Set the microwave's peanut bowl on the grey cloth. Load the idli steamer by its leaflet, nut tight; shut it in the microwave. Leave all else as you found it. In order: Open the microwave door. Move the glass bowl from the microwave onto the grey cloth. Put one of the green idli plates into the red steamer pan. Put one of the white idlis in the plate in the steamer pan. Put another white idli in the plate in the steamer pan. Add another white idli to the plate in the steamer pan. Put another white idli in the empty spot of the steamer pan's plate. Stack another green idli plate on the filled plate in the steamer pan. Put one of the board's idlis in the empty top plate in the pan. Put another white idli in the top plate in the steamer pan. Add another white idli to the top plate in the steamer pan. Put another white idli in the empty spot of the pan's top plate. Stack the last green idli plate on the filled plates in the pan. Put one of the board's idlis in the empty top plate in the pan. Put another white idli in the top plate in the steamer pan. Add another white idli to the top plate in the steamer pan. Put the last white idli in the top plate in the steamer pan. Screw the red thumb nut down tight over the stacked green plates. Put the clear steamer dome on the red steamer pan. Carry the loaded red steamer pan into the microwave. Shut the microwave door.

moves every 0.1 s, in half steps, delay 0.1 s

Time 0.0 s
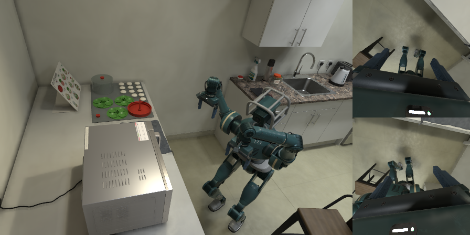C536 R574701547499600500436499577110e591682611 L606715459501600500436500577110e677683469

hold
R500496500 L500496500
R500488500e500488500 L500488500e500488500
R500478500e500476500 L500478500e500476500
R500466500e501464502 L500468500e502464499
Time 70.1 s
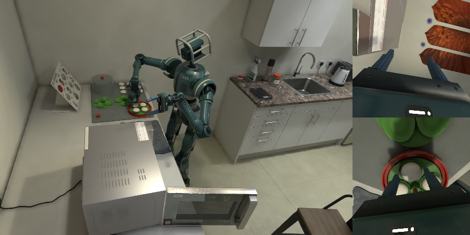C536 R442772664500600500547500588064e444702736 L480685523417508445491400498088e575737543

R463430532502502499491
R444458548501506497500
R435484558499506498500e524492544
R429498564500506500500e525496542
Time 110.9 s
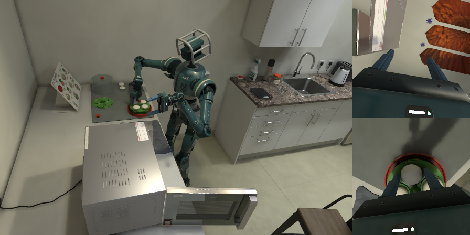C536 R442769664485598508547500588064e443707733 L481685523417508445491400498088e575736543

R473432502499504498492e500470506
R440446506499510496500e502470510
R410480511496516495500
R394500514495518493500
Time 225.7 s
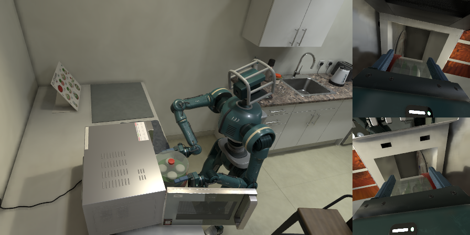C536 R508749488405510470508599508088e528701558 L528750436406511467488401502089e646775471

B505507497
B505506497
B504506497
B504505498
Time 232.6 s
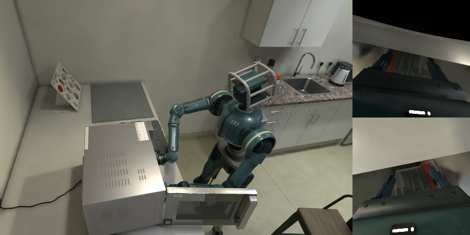C536 R473751475403510477509599507088e527706551 L489752421404510475489401502088e610766453

R596498527 L594498532
R596498527 L594496532
R589498525 L587496530
R556498517 L555498519
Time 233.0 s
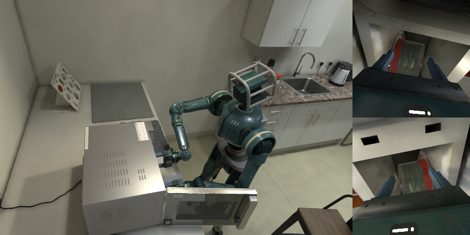C536 R493750481403510477509599507088e526705553 L509751428404510475489401502088e628773457

R521500505
hold
hold
hold
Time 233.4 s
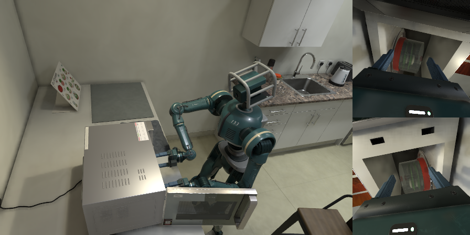C536 R498750482403510477509599507088e526705553 L514751429404510475489401502088e635774459

hold
L500500500 B497498501
B490492505
B481483510
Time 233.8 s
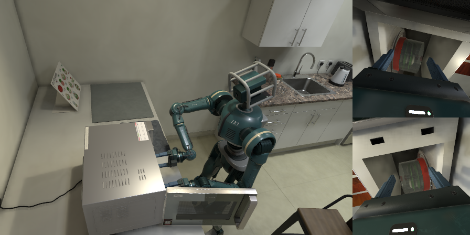C536 R499750482403510477509599507088e527705554 L515752430404510475489401502088e636774461

B472475514
B466471517
B465470517
B468472516
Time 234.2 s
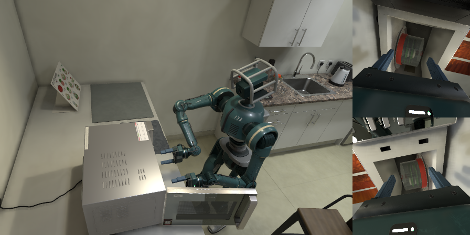C536 R508750491404510473508599507088e532705561 L527751440405510471489401502088e644774472

B474477513
B483486509
hold
hold
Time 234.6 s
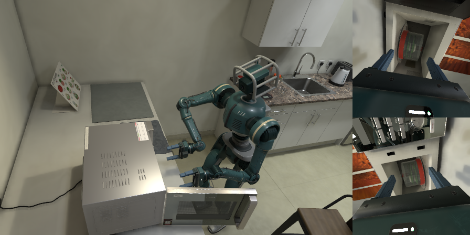C536 R516750499405510470508599507088e538705571 L536751448406510468489401502088e653774487

hold
hold
hold
hold
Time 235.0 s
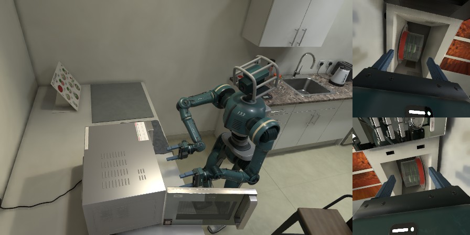C536 R515750498405510470508599507088e538705571 L535751447406510468489401501088e653774486

hold
R497496525500504500500 L505470496471516496460
R492492550500506500500 L512440493440534494460
R490492557500508500500 L514428492429542489460
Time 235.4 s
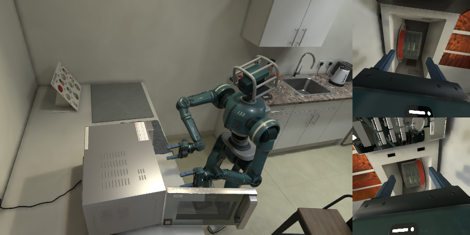C536 R515750502405510471508599507088e537705572 L536747447404507474489402516078e655773481

R489492556500508500500 L514430497431540484460
R490492557500508500500 L513428501431540478460e536348340
R489490560500508500500 L513428501433540470460e525326361
R491490559500508500500 L520432492434536463460e511330397
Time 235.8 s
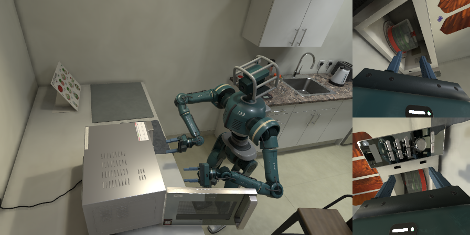C536 R513748514403510476509599507088e534703580 L539732446401513499490425565042e665749444

R491492559500508500500 L529438482436532456462e502362435
R491492559500508500500 L541442473439530453500
R489492560500510500500 L551444465440528450500
R490490557500510500500 L561446453441528452500
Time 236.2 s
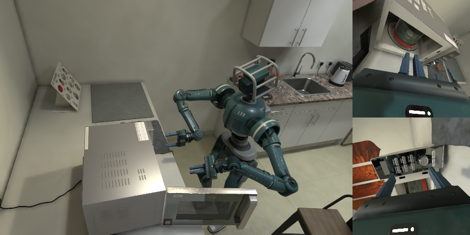C536 R511746527402510482509599506088e531700588 L546719441411545507490466594006e666719428

R491492555501508502500 L567450442441528452500
R495494536 L573454429443528453500
R497498514500502500500 L575456422447528456500
L574464415451530457500
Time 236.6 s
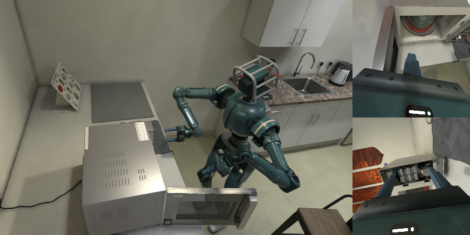C536 R510745536401510486509599506088e530699596 L560708428431573497506510599000e663708426

L573472411454532458500e492464497
L571484408454534458500e495468498
L572496405454536458500e504476499
L571514408455536455500
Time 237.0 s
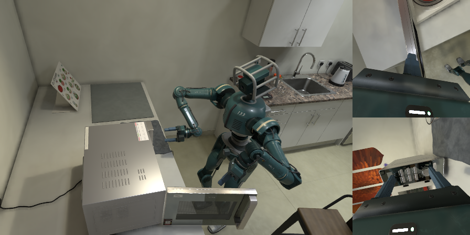C536 R510745536401510487509599506088e530699596 L578703406456588481541538583000e661700425

L570530415455534457500
L547554450469524471500
L518572486
L500564517
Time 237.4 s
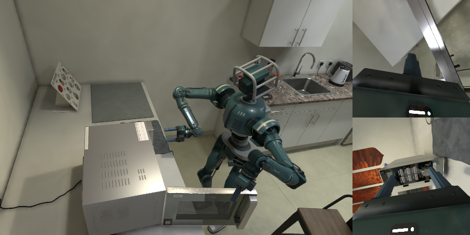C536 R510745536401510487509599506088e530699596 L588713395470590468562544565000e668701426

L496544534
L495524532
L496510523
L498500522
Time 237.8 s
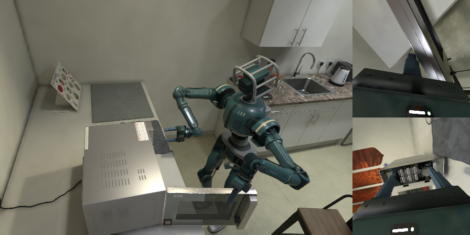C536 R510745536401510487509599506088e530699596 L587720400470590468562544565000e671702426

L500498532500502500500
L501498547500504500500
L501500562500506500500
L496502577500508500500
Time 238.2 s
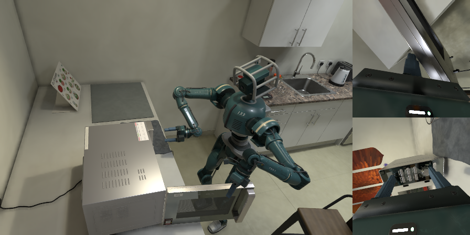C536 R510745536401510487509599506088e530699596 L587720410469590469563544563000e672702426

L488500586500510500500
L482500591502510499500
L477500590502508499500
L468500590500508500500e446502493
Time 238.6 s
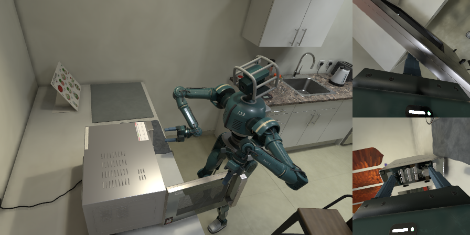C536 R510745536401510487509599506088e530699596 L585720427467590471567544560000e670702426

L463500585500510500500e434504496
L457500583500510500500e422506498
L455502578502510499500e425492501
L454500574500508500500e429474504
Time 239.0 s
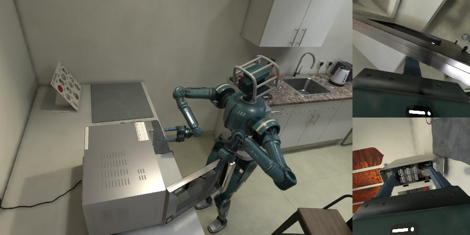C536 R510745536401510487509599506088e530699596 L576720447465590473572544554000e652703425

L453498572500508500500e433468505
Re500502500 L451500573500510500500e430470512
L447500572502510499500e429472515
L442500572500510500500e421480522
